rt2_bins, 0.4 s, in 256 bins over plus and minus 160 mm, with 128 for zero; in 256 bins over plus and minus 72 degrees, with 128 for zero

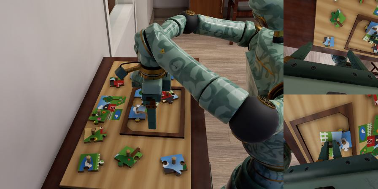R 525 57 1008, 0 12 -99, 100 -2 0, 13. L 475 286 1151, 0 0 -100, 0 -100 0, 110. Base. Camera 399 927 1655, 14 -81 -57, -99 -14 -5

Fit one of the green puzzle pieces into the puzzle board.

0 115 161 111 128 128 146 254 128 128 128 128 128 128 0 128 128 128
